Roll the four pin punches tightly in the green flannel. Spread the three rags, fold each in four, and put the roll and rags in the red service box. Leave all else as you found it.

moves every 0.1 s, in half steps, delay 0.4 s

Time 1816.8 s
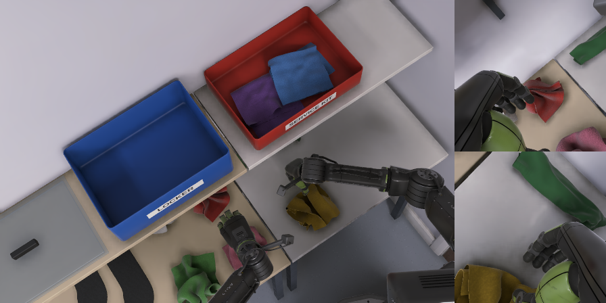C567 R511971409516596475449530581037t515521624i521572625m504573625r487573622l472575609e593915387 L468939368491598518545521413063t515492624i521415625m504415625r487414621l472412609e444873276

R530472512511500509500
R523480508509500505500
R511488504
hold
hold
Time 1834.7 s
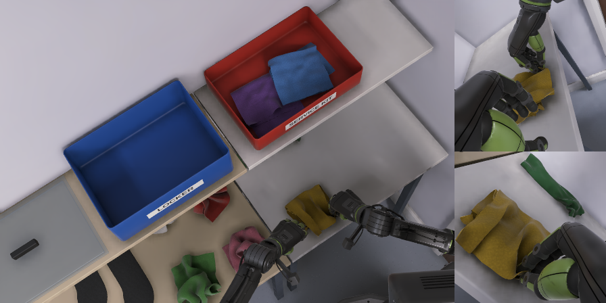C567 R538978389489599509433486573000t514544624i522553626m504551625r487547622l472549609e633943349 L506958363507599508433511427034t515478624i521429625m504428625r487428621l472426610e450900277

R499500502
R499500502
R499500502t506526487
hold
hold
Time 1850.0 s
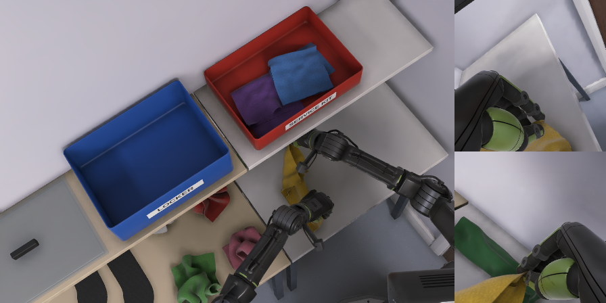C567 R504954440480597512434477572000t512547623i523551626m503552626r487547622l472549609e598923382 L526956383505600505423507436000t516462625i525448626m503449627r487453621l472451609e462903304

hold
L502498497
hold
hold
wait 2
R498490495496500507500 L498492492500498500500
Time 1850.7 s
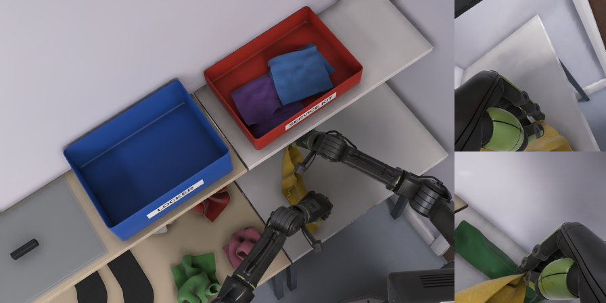C567 R503952439479597513435476572000t512547623i523550626m503552626r487547622l472549609e597923382 L525954381506600504424507436000t516462625i525448626m503449627r487453621l472451609e461902303

R493480487492502514500 L494482485
R489472478486502522500 L488470480503498499500
R486468472481502526500 L485464473503496499500
R487468474480504528500 L485466473
R487470474482506529500 L486470476500496500500
R488478477482508529500 L489476478
R488480480482508529500 L492480482
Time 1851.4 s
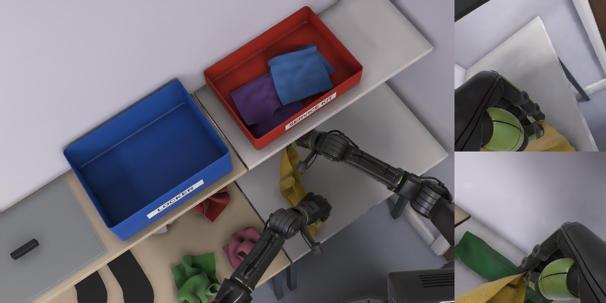C567 R502950437472596509437475573000t512547623i523550626m503552626r487547622l472549609e598924381 L524952379506600504424507435000t516462625i525448626m503449627r487453621l472451609e459901300

R489484482482510529500 L491484483
R491486483482510529500e502516480 L493486484
R491488483480510528500e506512485 L493486484
R491486483483512527500e507510488 L493486484
R491488483485510523500e506508490 L493488487
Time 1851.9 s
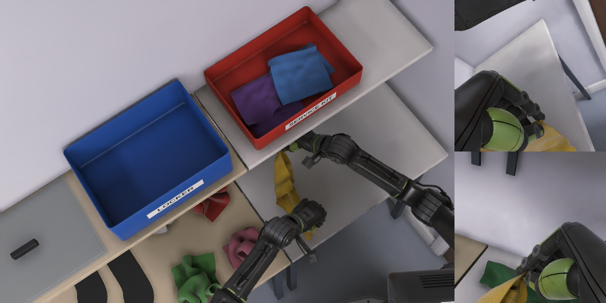C567 R497942430446584493449474582000t512547623i523550626m503552626r487547622l472549609e599929376 L520943373506600506426508433000t516462625i525448626m503449627r487453621l472451609e454898294

R495492488488506516500e503506495 L496492491
hold
L502496497
hold
hold
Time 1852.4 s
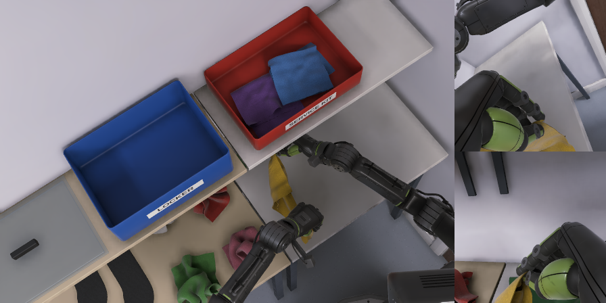C567 R493938425427567487463478590000t512547623i523550626m503552626r487547622l472549609e601933372 L517940369506600506426508433000t516462625i525448626m503449627r487453621l472451609e452895290

hold
hold
L503500499
hold
hold
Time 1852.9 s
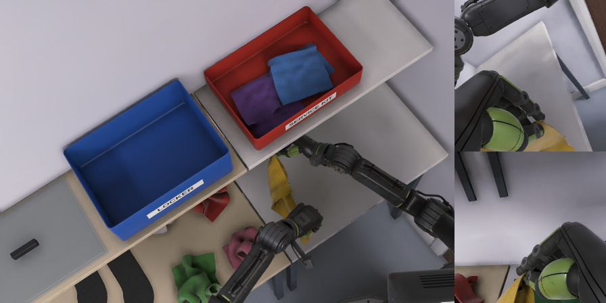C567 R493937425424563486466479592000t512548623i523550626m503552626r487547622l472549609e601933371 L517940369506600506426508433000t516462625i525448626m503449627r487453621l472451609e452895290

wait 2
R497504496502500497500 L501504498
R493512496504498493500 L501512498500502500500
R487522495507494488500 L501520498499502502500
R485528494507492483500e492482518 L499526497499502502500
R488530493507494483500e491482520 L501528498499504502500
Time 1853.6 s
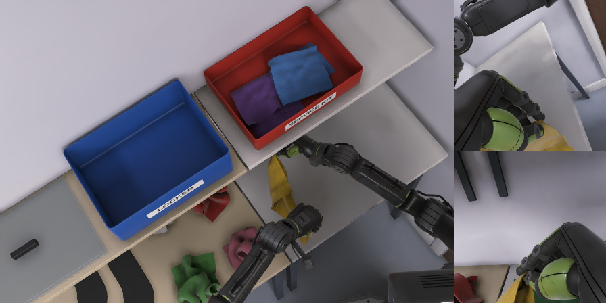C567 R493937425424563486466479592000t512548623i523550626m503552626r487547622l472549609e601933371 L517940369506600506426508433000t516462625i525448626m503449627r487453621l472451609e452895290

R491532495507494483500e489486512 L504528500498504503500
R498530499507494483500 L509528505498504503500
R504528505506494485500 L514528508498504503500
R511528509505496487500 L522528510496504503500
R517528510503496486500 L525526512496504503500
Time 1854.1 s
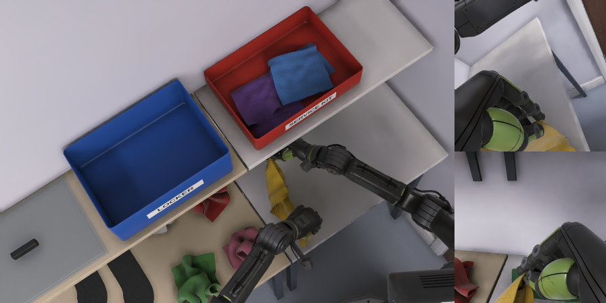C567 R490944424431571486459479589000t512548623i523550626m503552626r487547622l472549609e599930374 L517945368505600505425507434000t516462625i525448626m503449627r487453621l472451609e453898290

R519528511503496486500 L526526515498504503500
R519528511505496487500 L526526515498504503500
R521526512504498489500 L527524513498504503500
R521524512504498489500 L527524513
R521524512505498487500 L526524515498502503500
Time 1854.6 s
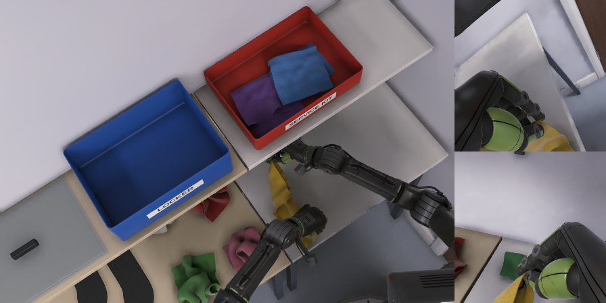C567 R491954425445582487451481585000t512548622i523550626m503552626r487547622l472549609e598928376 L521954371502600502422503437000t516462625i525448626m503450627r487453621l472451609e457901295

R523524513505498487500 L526524515498504503500
R523522513504500489500 L529522514498504503500
R523522513504500489500 L529522514498504503500
R523522513506500490500 L528520516
R523522513507500488500 L528522516499504502500e527504529
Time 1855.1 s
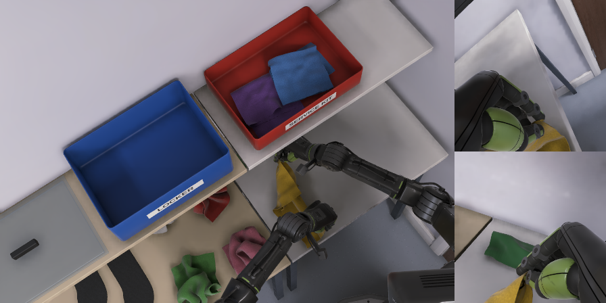C567 R497962429455589489447483583000t512549622i523551626m503552626r487547622l472549609e600927378 L527962376499600499420499440000t516462625i525448626m503450626r487453621l472451609e463905303

R524522511505500487500 L528522516498504503500
R523518513503500486500 L528520516500504504500
R523518513504500484500 L529520514498504503500
R523518513504500484500 L526520515
R519514511502500488500 L521516512499502502500
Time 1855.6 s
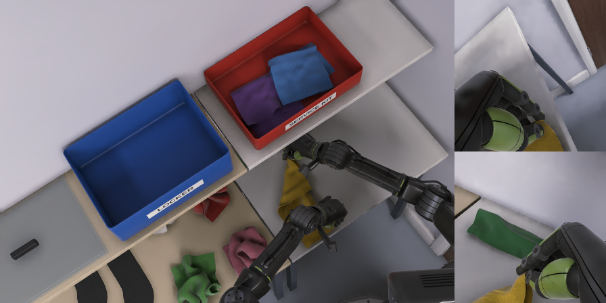C567 R503969433464593493445485582000t512549622i523551626m503552626r487547622l472549609e601926379 L534968380497600498418496443000t516462625i525448626m503450626r487453621l472451609e470908311

R514510508502500492500 L517510507501502503500
L509504500
R501498498501500498500
L499498497
hold
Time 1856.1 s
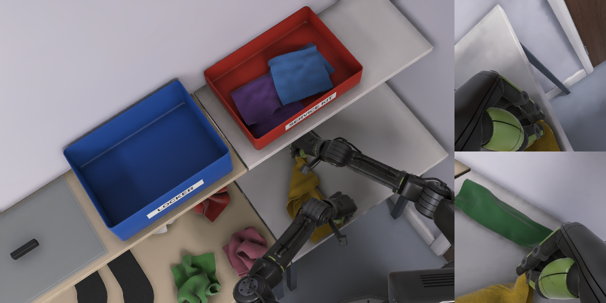C567 R510975437478598496443491581000t512549622i523551626m503552626r487547622l472549609e601925381 L542975385494600495416492446000t516462625i525448626m503450626r487453621l472451609e479910317

hold
hold
L499498497
R499496497 L497498496
hold
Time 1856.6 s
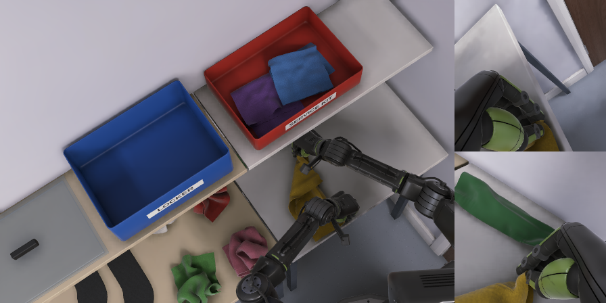C567 R511976438480598497443491581000t512549622i523551626m503552626r487547622l472549609e601924381 L543976386493600496416492446000t516462625i525448626m503450626r487453621l472451609e480910318

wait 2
Rt506519490i496487494m501493496r500502500l500501500 L501498498t502471487i495514493m502508495r500498500l500498501
R500498500t505502498i498499498m501503499r499511501l498507501 L503496499t500487494i496504497m501497498r500491501l499491501
R499496502t504483502i498513500m501512500r499515500l499517501 L506496501t499507499i496486501m501487500r499479502l499481501
R498496503t505475503i500517500m501514500r500516500l500519500 L505498503500502500500t499514500i497485499m500484499r500480500l501480500
R497496505t506472503i499520500r501510499 L506498501t499518501i498485499m500484499l501487499
R496496503t502484501i499511500m501507500r501509500l502507499 L508496502500500500500t499511501i499493499m500491499l501494499
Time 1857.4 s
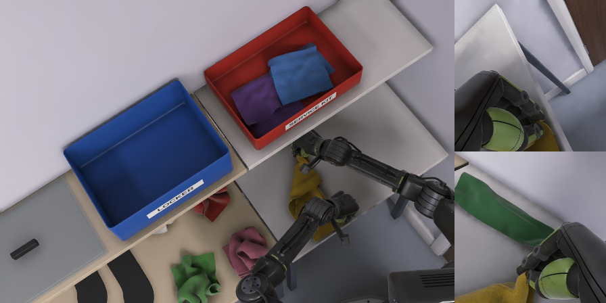C567 R511976438480598497443491581000t511549622i522551626m502553626r487548622l472550609e601924381 L543976386493600496416492446000t516461625i525447626m504449626r487452621l472450609e480910318

R496496503t500495500i500503500l501503499 L508496502t500504500i500498500m500497500
R499498502t499501500r500504500 L506498501500500500500
R499498502l500501500 L504498500t500499500
Ri500499500 L504498500m500501500
R498496499
